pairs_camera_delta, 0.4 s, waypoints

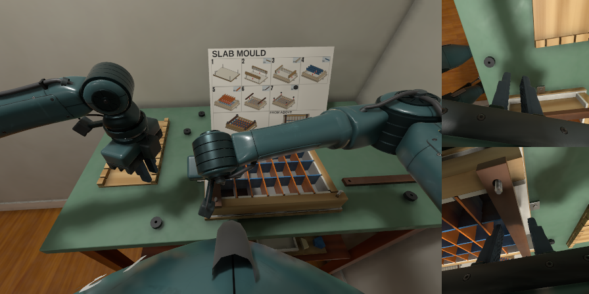R -15 69 487, -3 27 96, -100 5 -4, 40. L -164 59 427, 0 70 72, 30 -68 66, 17. Base. Head 3 46. Camera 476, 0 -70 -72

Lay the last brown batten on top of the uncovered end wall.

R: position x=+64 y=-22 z=-18 rotation rx=-3.8 ry=+7.5 rz=+7.9 | base forward=+0 left=+0 turn_left=+0.0 | head pan=+0.1 tilt=+0.0
